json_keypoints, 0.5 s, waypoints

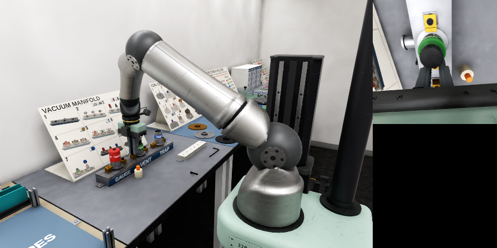R -102 -573 70, 0 0 -100, 0 100 0, 12. Base. Camera 582 109 494, -81 -50 -31, -53 85 -1
{"arm": {"points": [-102.1, -572.9, 190.2, -101.8, -589.5, 70.2, -101.7, -557.1, 70.1]}, "base": [0.0, 0.0, 0.000]}

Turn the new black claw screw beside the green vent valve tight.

{"arm": {"points": [-83.1, -570.8, 189.6, -83.3, -587.1, 69.6, -83.2, -554.7, 69.6]}, "base": [-0.2, 0.0, 0.000]}
